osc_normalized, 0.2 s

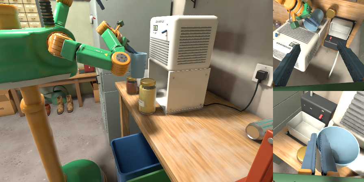R 438 -55 259, 78 26 -57, 34 -94 4, 8. L 333 74 511, 34 -40 -85, 0 91 -42, 80. Camera 35 -817 418, 44 80 -41, 88 -48 0

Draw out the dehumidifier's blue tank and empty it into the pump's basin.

[0.023, 0.222, 0.116, 0.019, -0.023, 0.103, 1.00, -0.001, -0.002, 0.000, 0.000, 0.000, 0.000, -1.00]
